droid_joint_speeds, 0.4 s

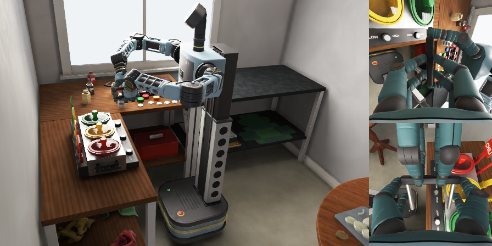R joints 96 44 -96 107 -61 48 -128, 453 6 282, 0 71 -71, 100 0 -1, 106, tips 19 -61 131, 19 62 131, -19 55 133, -19 -55 133. L joints 99 50 -97 108 -56 52 -43, 453 31 298, -1 -71 -71, 1 -71 71, 10, tips 18 12 131, 19 -14 131, -19 -14 132, -19 12 131. Torso joints 749. Base. Camera 775 1530 1013, -35 -80 -49, -93 37 6

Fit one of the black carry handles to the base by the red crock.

[0.00, 0.00, 0.00, 0.00, 0.00, 0.00, 0.00, 0.00, 0.000, -0.095, -0.014, 0.000, 0.129, -0.010, 0.000, 0.098, -0.007, 0.000, -0.082, -0.009, 0.00, 0.00, 0.00, 0.00, 0.00, 0.00, 0.00, 1.00, 0.000, -0.053, -0.049, 0.000, 0.067, -0.087, 0.000, 0.063, -0.090, 0.000, -0.066, -0.087, 0.000, 0.000, 0.000, 0.000]
